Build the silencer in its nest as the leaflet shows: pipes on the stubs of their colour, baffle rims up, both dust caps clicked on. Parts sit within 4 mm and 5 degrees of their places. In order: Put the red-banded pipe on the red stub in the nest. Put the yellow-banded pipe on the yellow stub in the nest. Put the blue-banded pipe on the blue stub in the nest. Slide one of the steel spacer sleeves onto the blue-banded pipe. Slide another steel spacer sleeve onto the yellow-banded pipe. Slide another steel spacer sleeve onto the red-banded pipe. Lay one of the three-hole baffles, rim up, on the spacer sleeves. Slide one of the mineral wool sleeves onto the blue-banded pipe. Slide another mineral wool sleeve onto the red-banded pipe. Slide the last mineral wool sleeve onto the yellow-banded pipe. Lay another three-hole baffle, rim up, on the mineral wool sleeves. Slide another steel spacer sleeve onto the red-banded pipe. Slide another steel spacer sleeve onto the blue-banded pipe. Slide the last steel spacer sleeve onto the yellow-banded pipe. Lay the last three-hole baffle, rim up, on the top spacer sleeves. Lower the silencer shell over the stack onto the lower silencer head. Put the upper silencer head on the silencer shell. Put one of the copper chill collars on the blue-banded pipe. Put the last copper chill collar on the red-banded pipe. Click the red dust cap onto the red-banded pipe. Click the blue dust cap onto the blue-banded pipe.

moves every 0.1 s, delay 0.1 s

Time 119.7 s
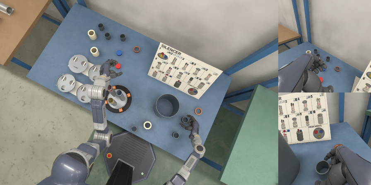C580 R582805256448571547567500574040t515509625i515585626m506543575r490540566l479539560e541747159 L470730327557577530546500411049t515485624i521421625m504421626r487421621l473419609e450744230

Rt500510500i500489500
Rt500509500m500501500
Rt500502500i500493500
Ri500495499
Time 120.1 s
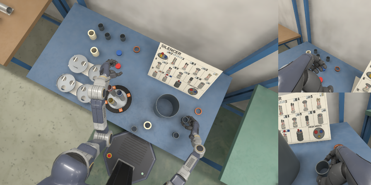C580 R582805256448571547567500574023t515521625i515574626m506543574r490540566l479539560e541747159 L470730327557577530546500411049t515485624i521421625m504421626r487421621l473419609e450744230

Rt501507498i501489497m500500498r500500499l500500498
Rt501515496i502484496m500500497r500500497
Rt501519496i502484496m500500497l501500497
Rt501519496i502484496m500500497r500500497
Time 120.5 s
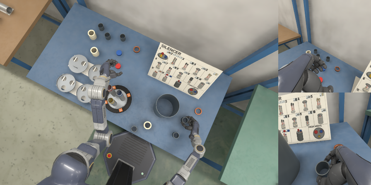C580 R582806256448571547567500574022t515520624i516571625m506544572r490540564l479539558e541747159 L470730327557577530546500411049t515485624i521421625m504421626r487421621l473419609e450744230

Rm500500497r500500497l501501497
Rt501515497i501486497m500500497r500500497
Rt501509498i500491498m500500497r500500497l500500498
Rt501508499i500493499m500500497r500500497l500500498
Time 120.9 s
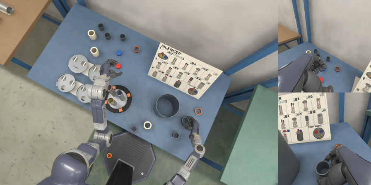C580 R582806256448571547567500574022t515521624i515571625m506544568r490540560l479540555e541747159 L470730327557577530546500411049t515485624i521421625m504421626r487421621l473419609e450744230

R500497499m500500497l500500498
R500486500m500500497r499501498l500501498
R499473500m500501498
R495462502
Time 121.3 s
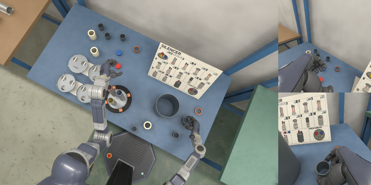C580 R582801257448571547567500574023t515520624i515572625m506544564r490541558l479540552e540747159 L470730327557577530546500411049t515485624i521421625m504421626r487421621l473419609e450744230

R492455504500499500500t501510498i502490498r500502499l500501499
R491451506t501511498i502488498m500500499
R490450506501499500500t501513497i502486497
R489451506t501515497i501485497r500501499
